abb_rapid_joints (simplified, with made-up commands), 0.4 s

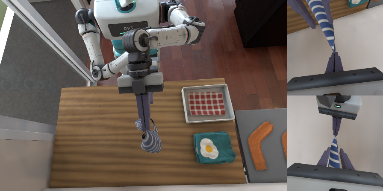R joints 68 -9 -59 103 -26 -94 57, 571 72 1312, 100 2 8, 3 -100 -8, 39. L joints 120 9 -74 59 62 -88 -142, 675 75 1392, 82 3 -57, 6 99 14, 2. Torso joints 397. Base. Camera 735 101 1899, -30 -5 -95, 4 100 -7
T_ROB_R: MoveAbsJ [68.0,-8.7,-58.6,103.2,-26.1,-94.0,56.8], v10, fine, tool0;
T_ROB_R: g_MoveTo 39.4;
T_ROB_L: MoveAbsJ [119.7,9.4,-74.3,58.7,61.8,-87.6,-141.6], v10, fine, tool0;
T_ROB_L: g_MoveTo 2.0;
Set_torso [396.8];
Set_base [0.0,0.0,0.0];

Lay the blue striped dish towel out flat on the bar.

T_ROB_R: MoveAbsJ [69.7,-11.2,-58.9,99.5,-27.5,-94.7,57.9], v40, fine, tool0;
T_ROB_L: MoveAbsJ [119.7,9.5,-74.3,58.9,61.8,-87.6,-141.6], v10, fine, tool0;
T_ROB_L: g_MoveTo 3.4;
Set_base [0.1,0.0,0.0];
